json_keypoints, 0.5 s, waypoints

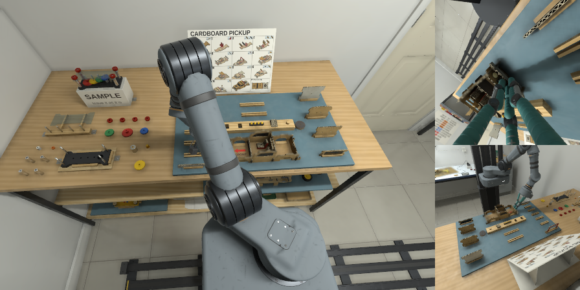R 453 96 55, 0 -51 -86, 0 86 -51, 9. Base. Camera 10 164 775, 54 -3 -84, -6 -100 0
{"arm": {"points": [453.2, 156.9, 158.2, 453.4, 83.5, 62.1, 453.3, 108.9, 47.2]}, "base": [0.0, 0.0, 0.000]}

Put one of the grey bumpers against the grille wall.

{"arm": {"points": [453.2, 156.5, 156.4, 453.4, 83.8, 59.8, 453.3, 107.8, 45.8]}}
